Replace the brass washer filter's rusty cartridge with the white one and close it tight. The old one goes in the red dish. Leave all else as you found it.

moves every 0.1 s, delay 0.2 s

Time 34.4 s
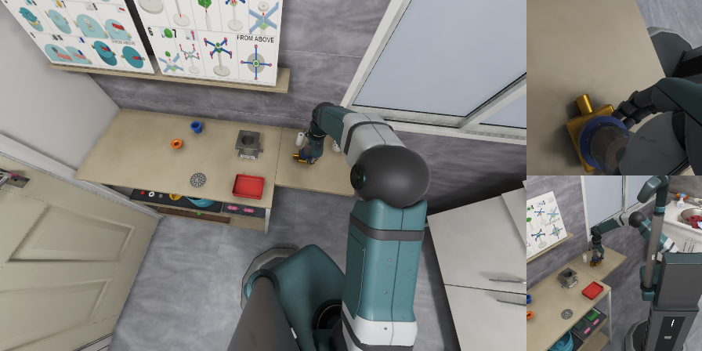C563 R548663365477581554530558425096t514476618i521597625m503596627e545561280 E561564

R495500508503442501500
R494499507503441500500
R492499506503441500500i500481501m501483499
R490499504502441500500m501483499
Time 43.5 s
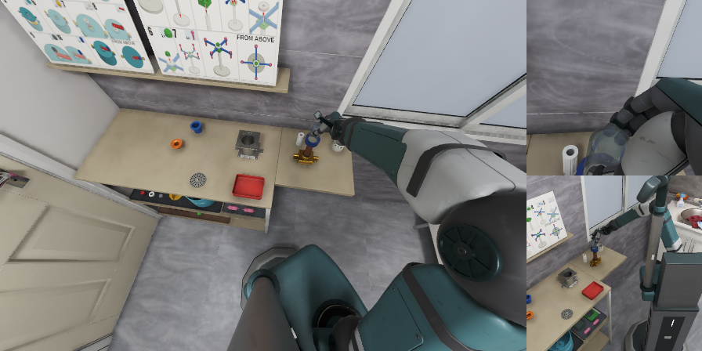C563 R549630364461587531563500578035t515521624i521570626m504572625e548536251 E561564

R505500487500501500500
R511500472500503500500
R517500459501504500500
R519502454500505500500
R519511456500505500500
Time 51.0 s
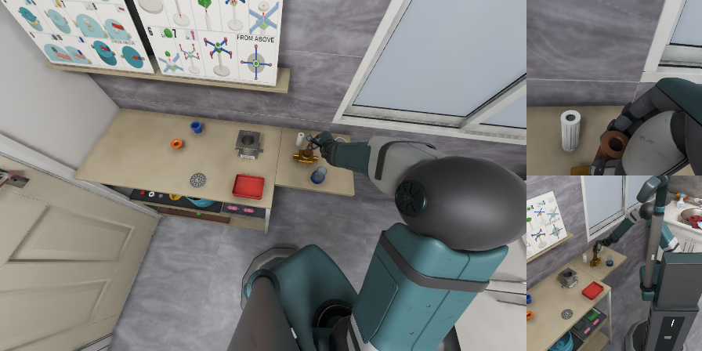C563 R549654364461586532563500578018t515528624i520559626m504562625e549545265 E561564

R467487480500493499500t501517495i500488496
R457494474500491499500
R451499472499490500500t501518495i500488496
R449500471499489500500t501521494i500487495
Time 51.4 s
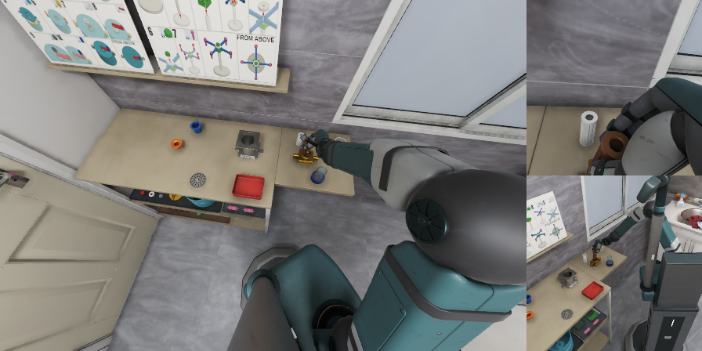C563 R539648358459587529557499582019t515527624i520559626m504562625e546540258 E561564

R449500471500489500500t502524492i499485494m500492496
R449500471500488500500t502526491i499484493m500491496
R448500471499488500500
R447500470499487500500i499485494
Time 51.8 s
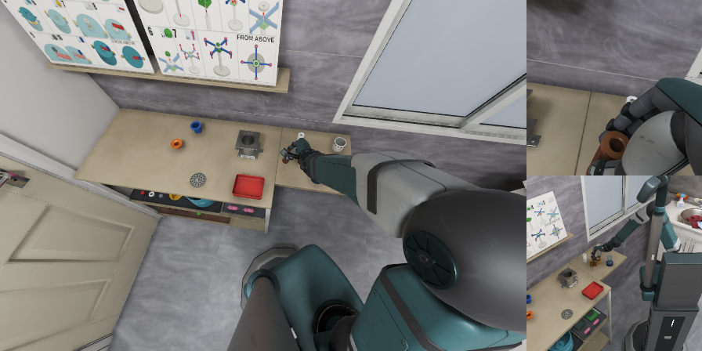C563 R520648346456587522544500590018t515527624i521559625m504562625e540536251 E561564

R448500470499487500500
R449502471500487500500
R451507472500488500500
R455513475499489500500
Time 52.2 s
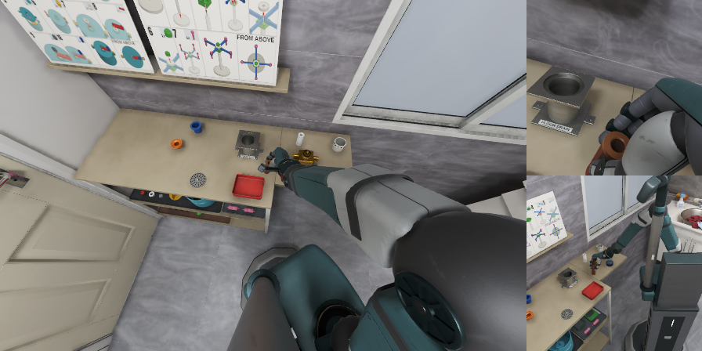C563 R499648334454588514528500596017t515528624i521558625m503562625e534534246 E561564

R465522481499491500500
R477525488500494500500
R489518493t501522493i499487495
R496507497t501517495i499490496m501493497
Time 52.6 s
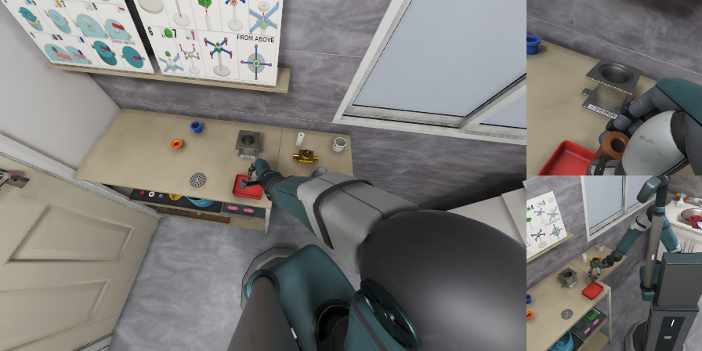C563 R484654325453588507514500599017t515528624i521558625m503563625e528536247 E561564

hold
Rt501518495
R499501500
R498507500500496497500
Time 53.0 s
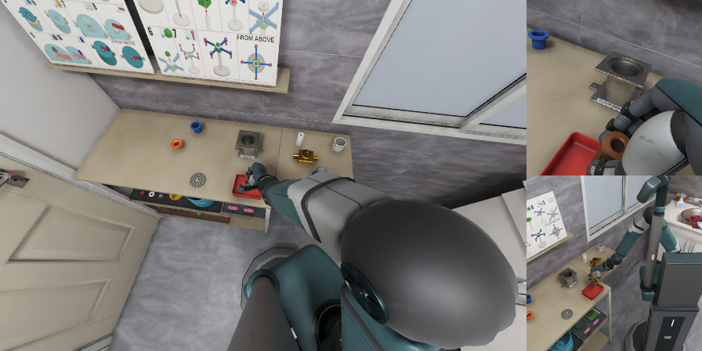C563 R482657324453588506513500599018t515527624i521558625m504563625e526538250 E561564

R497515501500492493500
R496521502500490490500
R496522501500489490500
R497517500500492493500
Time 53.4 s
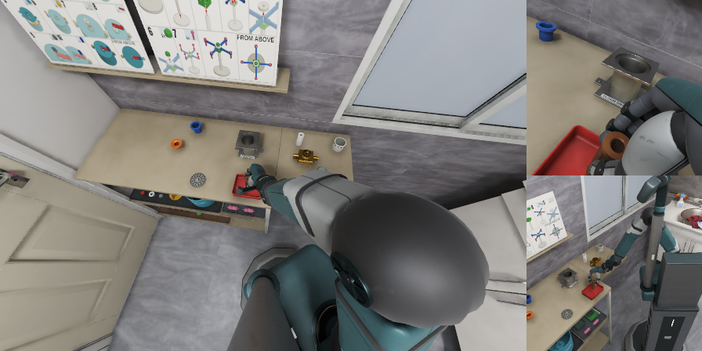C563 R481662324458591503506499600018t515527624i521558625m504563625e524539252 E561564

R498512500500496496500
R500510500
R500508500
R500505500
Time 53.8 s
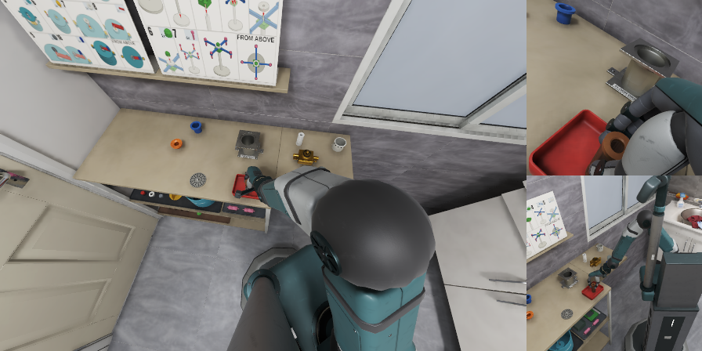C563 R480669324467594499496499600018t515527624i521558625m504563625e521543257 E561564

R500504500500500500500t501521493i499489496m501492497
Rt501523493i499487496m501491497
Rt501526491i499486494
Rt501520494i499489496m500493497
Rt500507499i499497499m500497499
Rt500499500i500502500m500501500
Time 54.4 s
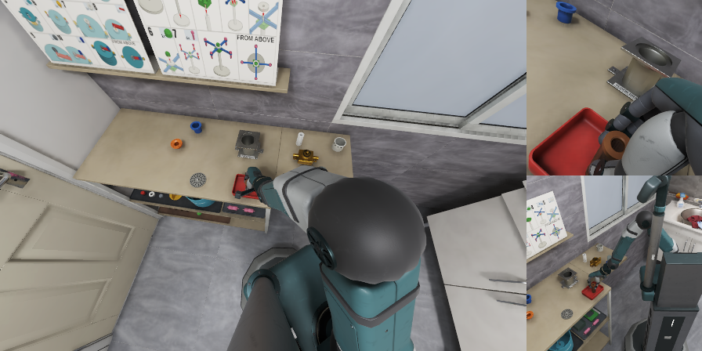C563 R480669324467594500496499600018t515527624i522558625m504562624e521544258 E561564

Rt500497500i500504500m500503500
Rt500495500i500505500m500505500
Rt500484500i500522500m500515500
Rt500482500i500524500m500521500
Rt500488500m500516501
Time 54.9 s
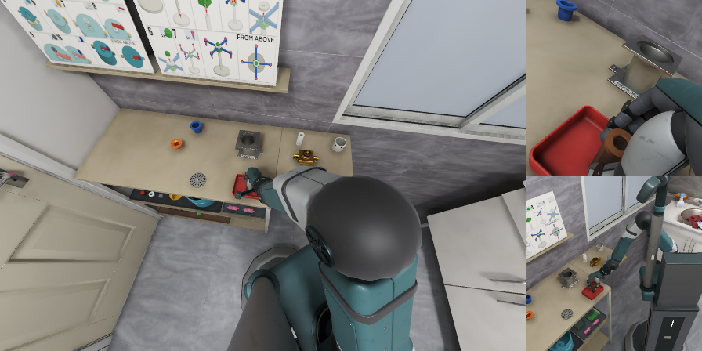C563 R480670324467594499496499600028t515522624i522563625m504567625e521544258 E561564

hold
Rm500502500
hold
hold
R501498499
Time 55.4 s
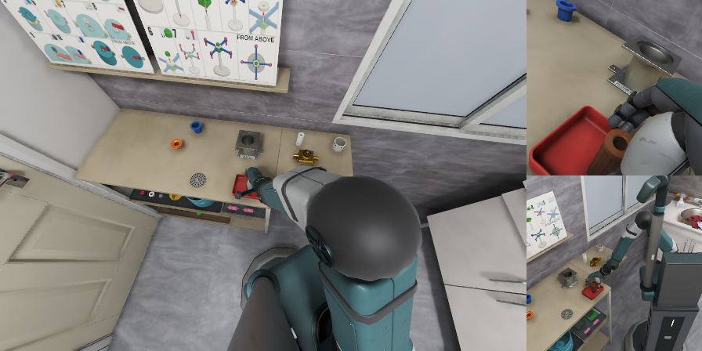C563 R480670324467594499496499600063t515508624i522585625m504586625e521544258 E561564

R504488499
R509477500500502500500
R513468501500503500500
R517464504500504500500
R524468514500506500500
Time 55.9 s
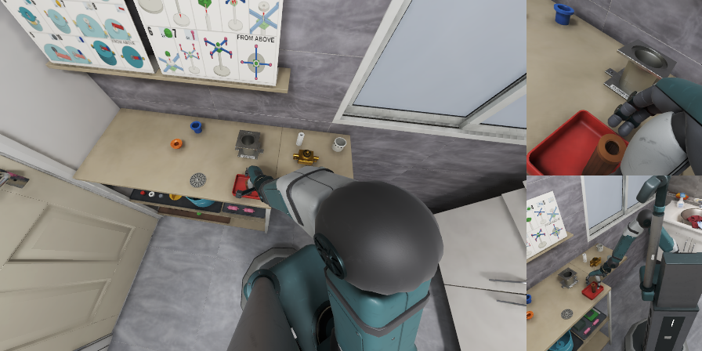C563 R482666324467594500497499600063t515508624i522585625m504586625e523542255 E561564

R532475525500510501500
R538486534500513503500
R542493537501515504500
R544498538501516504500
